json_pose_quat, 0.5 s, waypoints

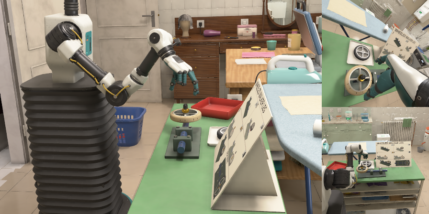R 555 -283 188, 0 0 -100, 86 -50 0, 96, tips 15 -12 123, 23 106 124, 6 106 125, -10 40 66, -21 39 60. Base. Camera 726 -1840 588, -16 94 -29, 99 15 -4
{"arm": {"position": [0.555, -0.283, 0.188], "rotation": [0.002, -0.867, -0.499, 0.000], "gripper": 0.096, "thumb": [0.015, -0.012, 0.123], "index": [0.023, 0.106, 0.124], "middle": [0.006, 0.106, 0.125], "ring": [-0.010, 0.040, 0.066], "little": [-0.021, 0.039, 0.060]}, "base": [0.000, 0.000, 0.000]}

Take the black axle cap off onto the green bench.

{"arm": {"position": [0.555, -0.280, 0.177], "gripper": 0.067, "thumb": [0.015, 0.007, 0.124], "index": [0.024, 0.084, 0.126], "middle": [0.006, 0.087, 0.125], "little": [-0.020, 0.038, 0.060]}}
